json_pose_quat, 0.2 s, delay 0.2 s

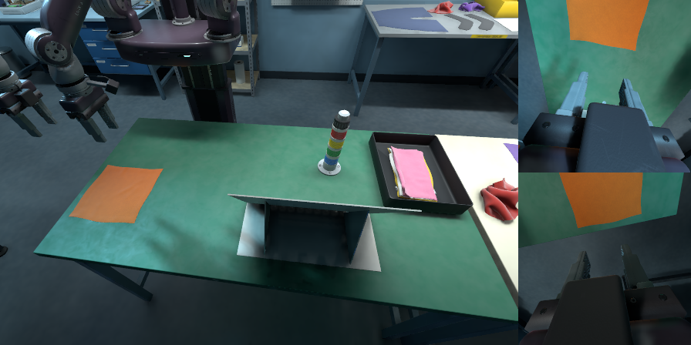R 489 -268 1096, 1 0 -100, 100 -1 1, 50. L 489 -61 1095, 1 0 -100, -100 1 -1, 50. Base. Camera 935 464 1503, -64 -13 -76, -15 99 -4
{"right": {"position": [0.489, -0.268, 1.096], "rotation": [0.004, 0.712, 0.702, 0.000], "gripper": 0.050}, "left": {"position": [0.489, -0.061, 1.095], "rotation": [0.003, -0.703, 0.711, -0.004], "gripper": 0.050}, "base": [0.000, 0.000, 0.000]}

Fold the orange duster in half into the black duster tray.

{"right": {"position": [0.493, -0.271, 1.026], "rotation": [0.002, 0.709, 0.705, 0.000]}, "left": {"position": [0.493, -0.065, 1.026], "rotation": [0.003, -0.706, 0.708, -0.001]}}
